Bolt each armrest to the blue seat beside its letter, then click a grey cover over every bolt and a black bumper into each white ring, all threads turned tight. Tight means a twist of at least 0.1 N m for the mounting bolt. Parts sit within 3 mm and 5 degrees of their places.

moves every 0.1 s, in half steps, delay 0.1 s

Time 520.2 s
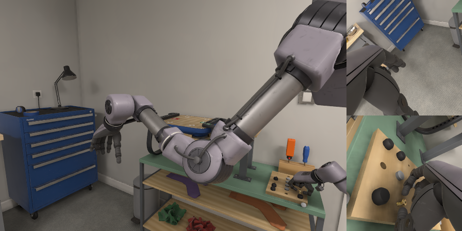C509 R665633473517596521444492582011t515528609i523565610m505543574r489540566l473538560e710536396 L444564418500600500565500424096t515512623i526395624m505394625r484394622l460398603e520541352

R502500501475500520500
R502500501478502517500
R500502500482502514500
R500502500485500511500
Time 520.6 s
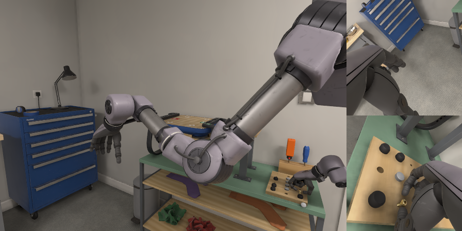C509 R665633473503600505445498584011t515528609i523565610m505543574r489540566l473538560e711536397 L443564418500600500565500424096t515512623i526395624m505394625r484394622l460398603e520541352

R501502498488500508500
R501502498494500504500
hold
hold
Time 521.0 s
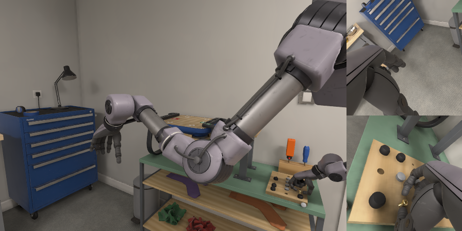C509 R665633473499600500445500583011t515528609i523565610m505543574r489540566l473538560e712535399 L443564418500600500565500424096t515512623i526395624m505394625r484394622l460398603e520541352

hold
R501500503497500497500
R501500503496500494500
R500500506495500492500
R499502504493500491500
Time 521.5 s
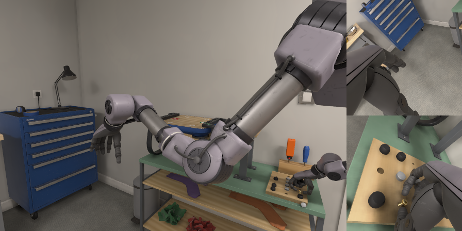C509 R665633473502600498445503583011t515528609i523565610m505543574r489540566l473538560e711536400 L444564418500600500565500424096t515512623i526395624m505394625r484394622l460398603e520541352

R499502504493498491500
R499500502494500493500
R501500503497500497500
hold
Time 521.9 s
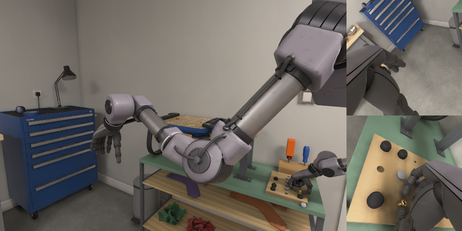C509 R665633474508599494445510583011t515528609i523565610m505543574r489540566l473538560e711537401 L443564418500600500565500424096t515512623i526395624m505394625r484394622l460398603e520541352

hold
hold
Rt500505500i500496500
Rt500507500i499495500
Rt500506500i499495500
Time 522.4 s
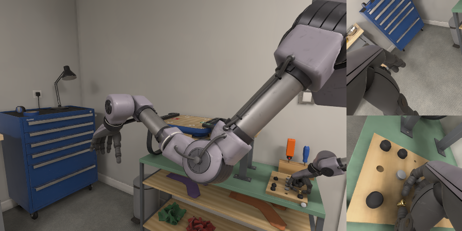C509 R665633474508599494445510583006t515532609i522562610m505543574r489540566l473538560e711537401 L444564418500600500565500424096t515512623i526395624m505394625r484394622l460398603e520541352

Ri499495500
Rt500499500i499495500
Rt500496500i499495500
Ri499494500
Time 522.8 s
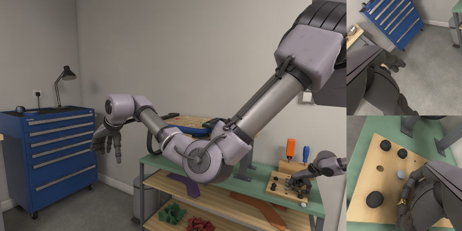C509 R665633474508599494445510583002t515532609i522556610m505543574r489540566l473538560e711537401 L443564418500600500565500424096t515512623i526395624m505394625r484394622l460398603e520541352

Rt501502499i500498499m500500499r500500499l500500499
Ri500500498m500500497r500500497l500500498
Rt501507498i500498498l500500497
Rt500505499m500500497r500500497
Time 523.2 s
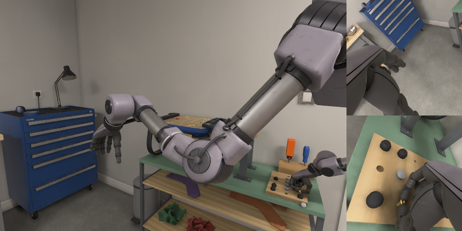C509 R665633474508599494445510583001t516533608i522555609m505543572r489540564l473538558e711537401 L443564418500600500565500424096t515512623i526395624m505394625r484394622l460398603e520541352

Rm500500497r500501498l500500498
Rr500501498l500501498
Rt500501499i500499499m500500499r500500499l500500499
Rt501500500i500500499m500500502r500499501l500500501
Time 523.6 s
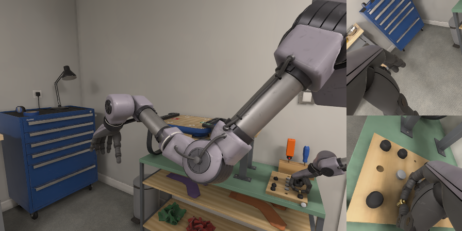C509 R665633474508599494445510583000t515534608i522554610m505543569r489541561l473538555e711537401 L443564418500600500565500424096t515512623i526395624m505394625r484394622l460398603e520541352

Rt501499500i500501500
Ri500501500
Rt500499500i500501500
Rt500498500i500501500
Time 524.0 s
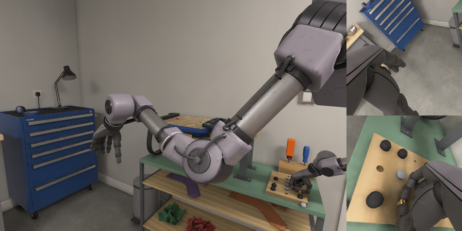C509 R665633474508599494445510583002t516533609i522556610m505543571r489540563l473538557e711537401 L444564418500600500565500424096t515512623i526395624m505394625r484394622l460398603e520541352

Rt500494500i501505500
Rt500495500i501507500m500500502r500500502l500500502
Rt500498500r500500503
Rt500501500m500500502l500500502
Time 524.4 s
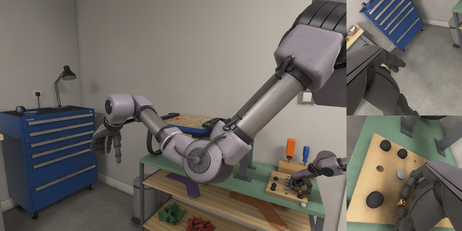C509 R665633474508599494445510583010t516528609i522562609m505543573r489540564l473538558e711537401 L443564418500600500565500424096t515512623i526395624m505394625r484394622l460398603e520541352

R499500497t500502500
Rm500500501
R499500497
hold
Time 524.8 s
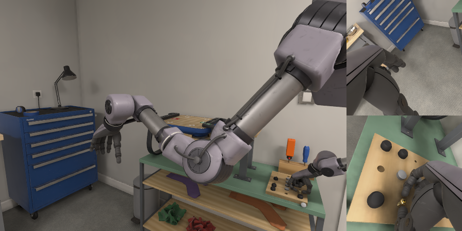C509 R665633473508599494445510583009t516530609i522563610m505543574r489540565l473538559e711537401 L443564418500600500565500424096t515512623i526395624m505394625r484394622l460398603e520541352

Rt500503500i500497500r500500501
Rt500505500i500495500
hold
Rt500503500i500495500
Rt500502500i500495500
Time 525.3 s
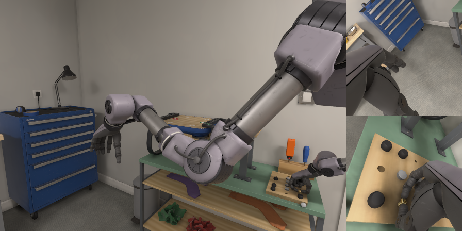C509 R665633473508599494445510583002t516534609i522558610m505543574r489540566l473538559e711537401 L444564418500600500565500424096t515512623i526395624m505394625r484394622l460398603e520541352

Rt500498500i500495500
Rt500500499i500499499r500500499
Rt501502498m500500497r500500497l500500498
Rt501505498i500498498
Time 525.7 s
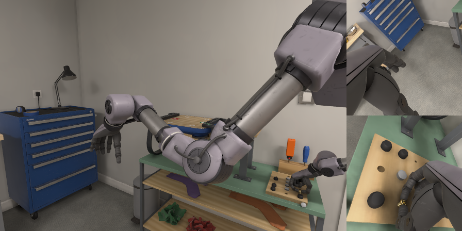C509 R665633473508599494445510583002t515533608i522556609m505543573r489540565l473538559e711537401 L443564418500600500565500424096t515512623i526395624m505394625r484394622l460398603e520541352

Ri500497499m500500497r500500497l500500497
Rm500500497r500501498
Rr500501498
Rr500501498l500501499
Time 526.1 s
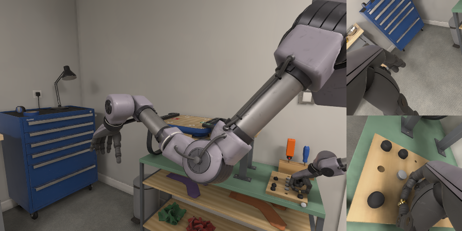C509 R665633473508599494445510583000t516535608i522556610m505544569r489540562l473538556e711537401 L443564418500600500565500424096t515512623i526395624m505394625r484394622l460398603e520541352

R498490499m500500499
R498474499
R497450503501500498500
R491426512501500496500
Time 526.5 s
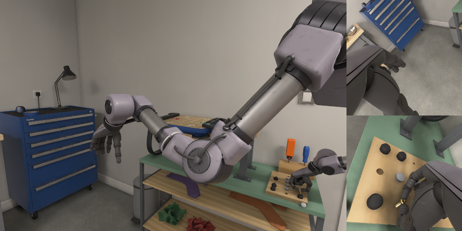C509 R665628474508599494445510583000t516535608i522555610m505544568r489541561l473539555e714534401 L443564418500600500565500424096t515512623i526395624m505394625r484394622l460398603e520541352

R481414523505502493500
R469410535508504490500
R460410542511506489500
R458408548511508487500
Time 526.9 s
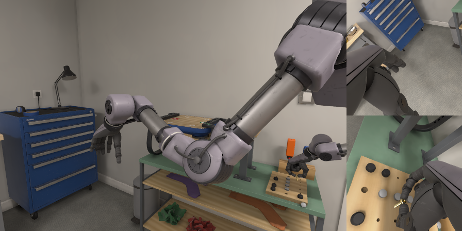C509 R659609480514599499448509585000t516535608i522555610m505544568r489541561l473539555e717532404 L444564418500600500565500424096t515512623i526395624m505394625r484394622l460398603e520541352

R460410549511508487500
R462412548513508490500
R464412548513508490500
R466408549513508490500
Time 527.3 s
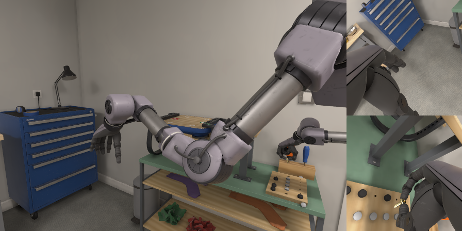C509 R651590491522597506454505588000t516535608i522555610m505544568r489541561l473539555e710539409 L444564418500600500565500424096t515512623i526395624m505394625r484394622l460398603e520541352

R466412549512508492500
R466410549513508494500
R464410548512506496500
R463412550510504495500
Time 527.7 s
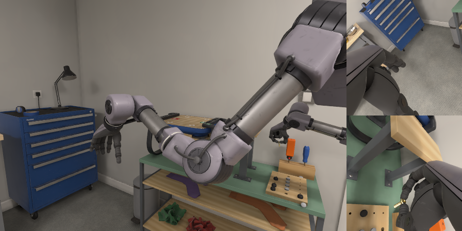C509 R644571501527595513458499591000t516535608i522555610m505544568r489541561l473539555e697548418 L443564418500600500565500424096t515512623i526395624m505394625r484394622l460398603e520541352

R456414552509504499500t500502500
R448424551507500503500
R437434553507496505500
R426454557502494507500
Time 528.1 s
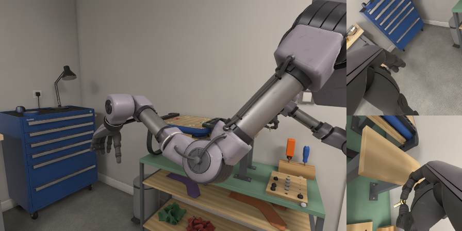C509 R633555512525595519458493591000t515534609i522555610m505544568r489541561l473539555e676555432 L444564418500600500565500424096t515512623i526395624m505394625r484394622l460398603e520541352

R417474560499494508500
R415488559499492508500
R412500556498490510500
R409512557496490509500
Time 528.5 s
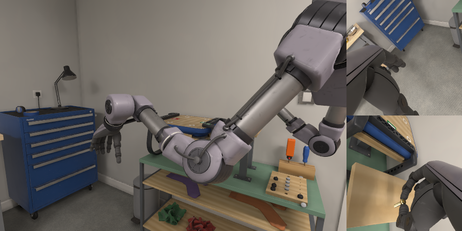C509 R615551524518597519454492588000t515534609i522555610m505544568r489541561l473539555e654556443 L443564418499600500565500424096t515512623i526395624m505394625r484394622l460398603e520541352

R407518556495490507500
R408524555495490507500
R417524547497490507500
R434522539498492506500
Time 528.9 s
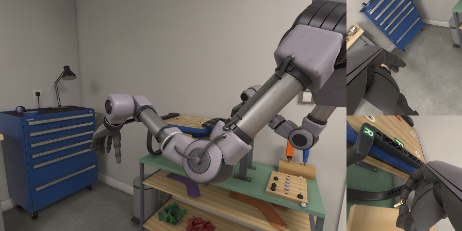C509 R596556535513598516448493585000t515534609i522555610m505544568r489541561l473539555e638552449 L443564418499600500565501424096t515512623i526395624m505394625r484394622l460398603e520541352

R456516526499494504500
R480508512
hold
hold
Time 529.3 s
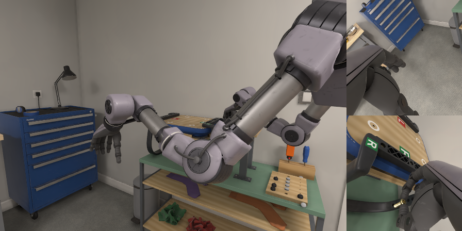C509 R590557539511598515446493584000t515534609i522555610m505544568r489541561l473539555e634550451 L444564418500600500565500424096t515512623i526395624m505394625r484394622l460398603e520541352

hold
hold
hold
R500490500e500490500 L500492500e500490500
R500474500e500474500 L500474500e500474500
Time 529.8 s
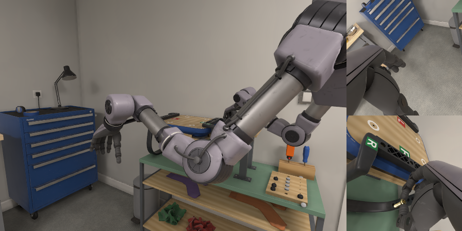C509 R590557538511598515446493584000t515534609i522555610m505544568r489541561l473539555e635549451 L444564418500600500565500424096t515512623i526395624m505394625r484394622l460398603e520541352

R500458500e500460500 L499458502e500460500
R500450500e499454502 L499448502e497454501
R500446500e499454504 L500446500e497454501
R500450500e499454504 L500450500e498456499
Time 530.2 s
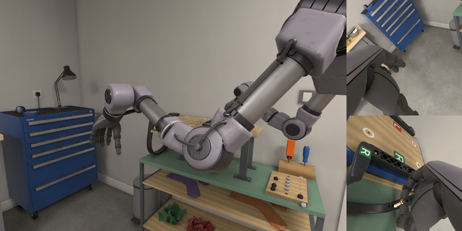C509 R590547539511598516446493584000t515534609i522555610m505544568r489541561l473539555e634540451 L444553418500600500565500424096t515512623i526395624m505394625r484394622l460398603e519531353

R500460500e500458500 L500460500e500458500
R500468500e503460497 L501468498e503460499
R500480500e504470495 L500482500e504470500
L500494500
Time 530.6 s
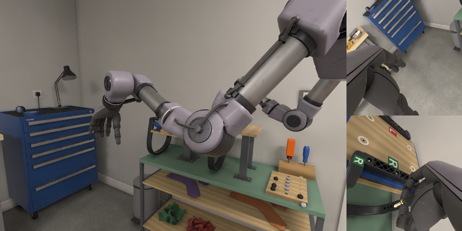C509 R590539539511598516446493584000t515534609i522555610m505544568r489541561l473539555e635532451 L443546418500600500565500424096t515512623i526395624m505394625r484394622l460398603e520523352

hold
hold
hold
hold
R500500500 B503501500
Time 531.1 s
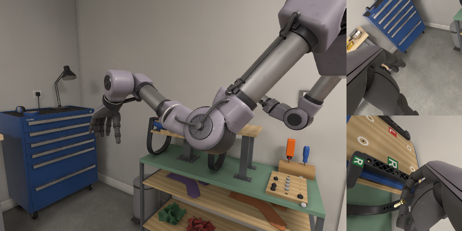C509 R590539539511598515446493584000t515534609i522555610m505544568r489541561l473539555e635532451 L443547418500600500565500424096t515512623i526395624m505394625r484394622l460398603e520523352

B510502501
B521503502
B532504504
B541506505
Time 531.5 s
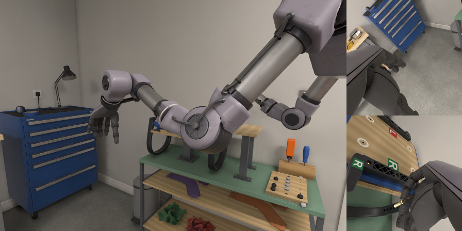C509 R585540542511598515446493584000t515534609i522555610m505544568r489541561l473539555e628532456 L439547421500600500566500425096t515512623i526395624m505394625r484394622l460398603e514523357

B549508506
B555509506
B561509507
B566510508
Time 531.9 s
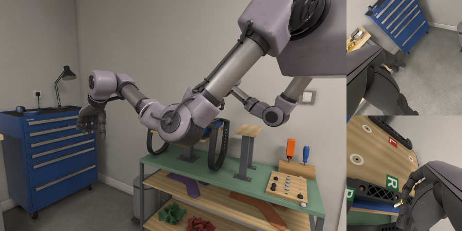C509 R566540555511598516444493583000t515534609i522555610m505544568r489541561l473539555e609532471 L422547431500600500567500426096t515512623i526395624m505394625r484394622l460398603e497523370

B569511508
B570511508
B569511508
B567510508
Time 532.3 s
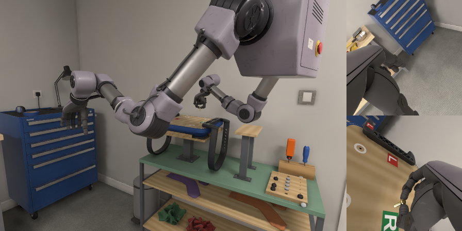C509 R539540573510598516442493581000t515534609i522555610m505544568r489541561l473539555e585532489 L398547446500600500569500427096t515512623i526395624m505394625r484394622l460398603e475523386

B562509508
B556509507
B550508506
B541506505
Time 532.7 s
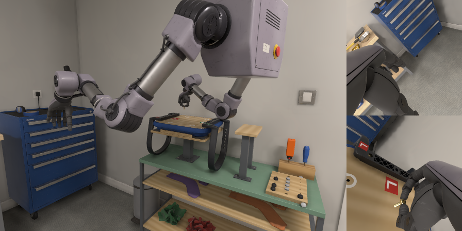C509 R515540588510598516440493580000t515534609i522555610m505544568r489541561l473539555e563532505 L377547458500600500570500429096t515512623i526395624m505394625r484394622l460398603e456523399

B532505504
B523503502
B512502501
hold
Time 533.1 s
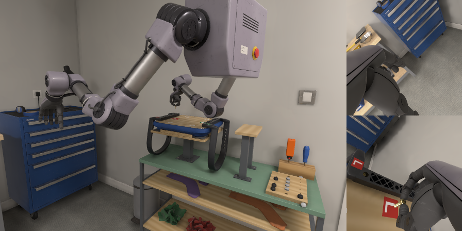C509 R503539595510598516440493579000t515534609i522555610m505544568r489541561l473539555e554532511 L366546464500600500571500430096t515512623i526395624m505394625r484394622l460398603e447523404

hold
hold
hold
Rt502503499
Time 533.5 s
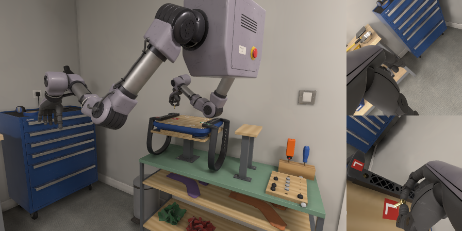C509 R503540595510598516440493579000t515534609i522555610m505544568r489541561l473539555e554532511 L366547463500600500571500430096t515512623i526395624m505394625r484394622l460398603e448523404

hold
hold
R494504517
R486510537
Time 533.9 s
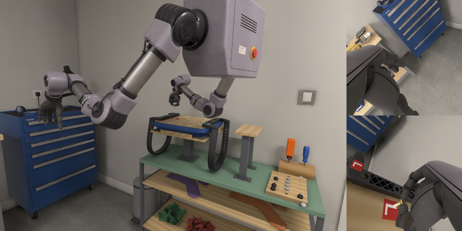C509 R503540595510598516440493579000t516534609i522555610m505544568r489541561l473539555e554532512 L366547463500600500571500430096t515512623i526395624m505394625r484394622l460398603e448523404

R478520562
R474528578
R472534588500498500500
R473538586
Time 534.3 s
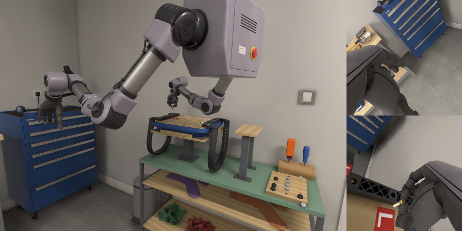C509 R498544609510598516439493579000t516534609i522555610m505544568r489541561l473539555e551525522 L366547463500600500571500430096t515512623i526395624m505394625r484394622l460398603e448523404

R480542557
R489542524
R495530502
hold
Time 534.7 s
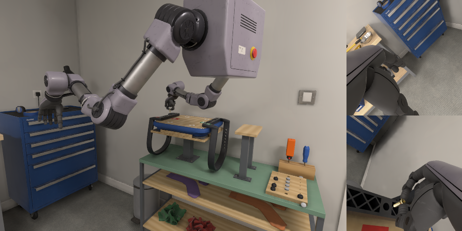C509 R495553619510598515439494579000t516534609i522555610m505544568r489541561l473539555e548522526 L366547463500600500571500430096t515512623i526395624m505394625r484394622l460398603e448523404

hold
Rt500503499
hold
hold
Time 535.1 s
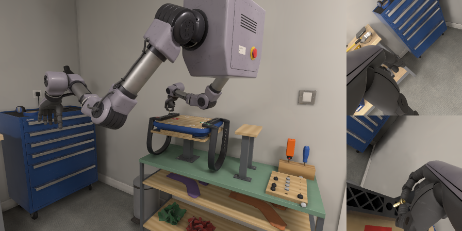C509 R494553619510598516439493579000t516534609i522555610m505544568r489541561l473539555e549522526 L366547463500600500571500430096t515512623i526395624m505394625r484394622l460398603e448523404

R499510497496500505500
R496520494492498510500
R498526495493498508500
R499526497
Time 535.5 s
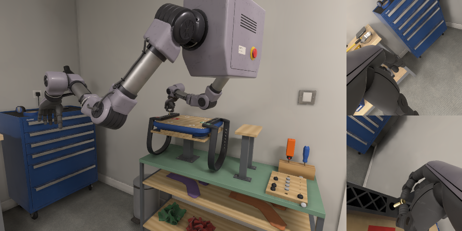C509 R494556618505599513439493579000t516535609i522555610m505544568r489541561l473539555e550522526 L366547463500600500571500430096t515512623i526395624m505394625r484394622l460398603e448523404

R500518500
R499510502
R500506504
R500504504t500502499i500498499
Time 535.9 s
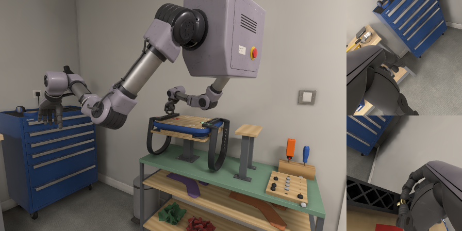C509 R493560618505599512439494579000t516535609i522555610m505544568r489541561l473539555e550523526 L366547463500600500571500430096t515512623i526395624m505394625r484394622l460398603e448523404

R499504502t500501500i500499500
R500502500t500499500i500501500
hold
Rt500499500i500501500
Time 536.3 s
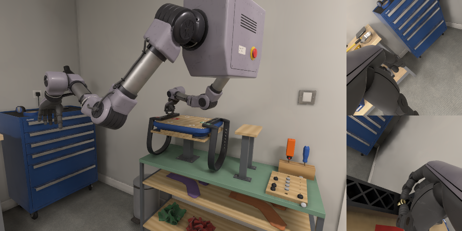C509 R493560618505599512439493579001t515534609i522556610m505544568r489541561l473539555e550522526 L366547463500600500571500430096t515512623i526395624m505394625r484394622l460398603e448523404

Rt500498500i500501500
Rt500496500i500503500
Rt501494500i501506500m500500502r500500502l500500501
Rt501494500m500500504r500499503l500499503
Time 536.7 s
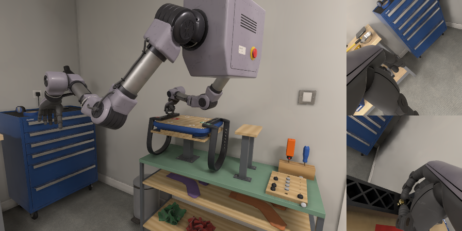C509 R494560618505599512439493579005t515531609i522558610m505544568r489541561l473539555e550522526 L366547463500600500571500430096t515512623i526395624m505394625r484394622l460398603e448523404

Rm500500504r500499504l500499503
Rm500500503l500499503
Rm500500502r500500502
Rt499500500
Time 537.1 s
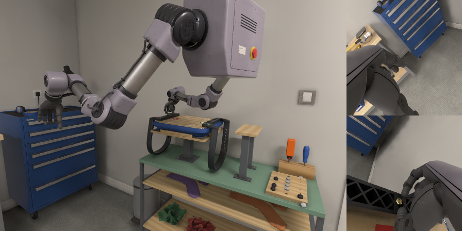C509 R494560618505599512439493579011t516527608i522563610m505543574r489540565l473538559e550522526 L366547463500600500571500430096t515512623i526395624m505394625r484394622l460398603e448523404

Rm500500501r500500501
hold
Rt500501500
Rt500501500
R499496497
R500490496t500501500
R499488491t500502500
R497492486
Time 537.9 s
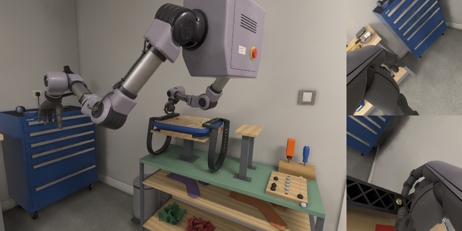C509 R493559617505599512439493579010t515528608i522563610m505543574r489540566l473538559e550523526 L366547463500600500571500430096t515512623i526395624m505394625r484394622l460398603e448523404

R497498480
R496500477498500499500
R496504481
R498510489
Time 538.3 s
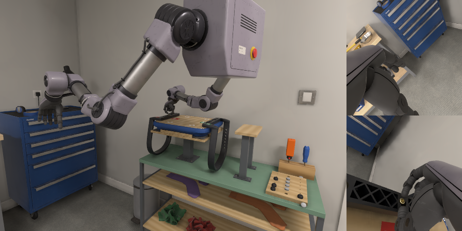C509 R493558613505599512439494579009t515530608i522563610m505543574r489540566l473538559e550525523 L366547463500600500571500430096t515512623i526395624m505394625r484394622l460398603e448523404

R502512494
R506506502
R509502505
R508500507
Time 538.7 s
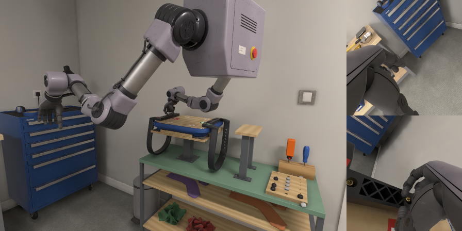C509 R493560613505599511439494579009t515530608i522563610m505543574r489540566l473538559e551525522 L366547463500600500571500430096t515512623i526395624m505394625r484394622l460398603e448523404

R504498506
R500494506
R496492509
R497494514
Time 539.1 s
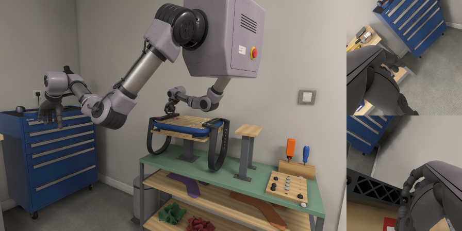C509 R494559614505599511439494579009t515530608i522563610m505543574r489540566l473538559e551525524 L366547463500600500571500430096t515512623i526395624m505394625r484394622l460398603e448523404

R497496518
R499496519502500501500
R499498515
hold
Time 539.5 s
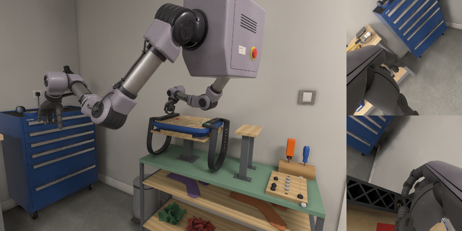C509 R494558617505599512439494579009t515530608i522563610m505543574r489540566l473538559e550523526 L366547463500600500571500430096t515512623i526395624m505394625r484394622l460398603e448523404

hold
hold
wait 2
R500492500
R500482500
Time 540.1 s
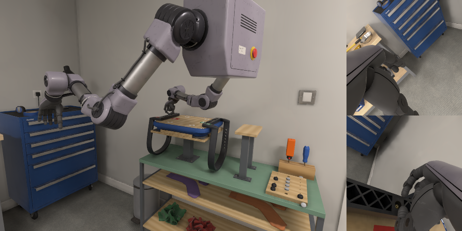C509 R493558618505599512439493579009t515530608i522563610m505543574r489540566l473538559e550522526 L366547463500600500571500430096t515512623i526395624m505394625r484394622l460398603e448523404

R499474502
R500472500
R500482500
hold
